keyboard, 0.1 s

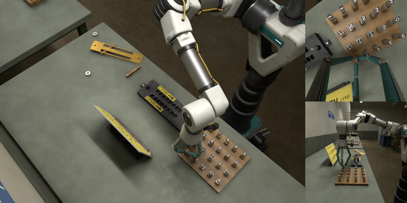R 136 1036 408, 0 100 0, -28 0 -96, 21, tips 0 -17 200, 15 9 200, -15 9 200. Base. Camera 1090, 0 85 52, 100 0 0

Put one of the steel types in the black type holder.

-
